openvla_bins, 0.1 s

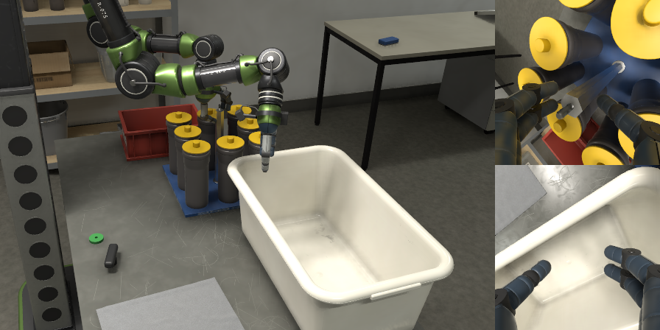R 48 -17 1435, -5 86 50, 9 -50 86, 61, tips 0 -39 145, 12 39 147, -12 38 146. L -91 -168 1801, 29 57 77, -58 74 -33, 44, tips 0 31 145, 12 -30 146, -12 -30 147. Base. Camera 1038, 4 -86 -50

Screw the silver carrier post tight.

128 128 128 128 128 128 124 128 128 128 128 128 128 128 128 128 129 128 128 130 91 107 89 128 128 128 128 128 128 128 128 128 128 128 128
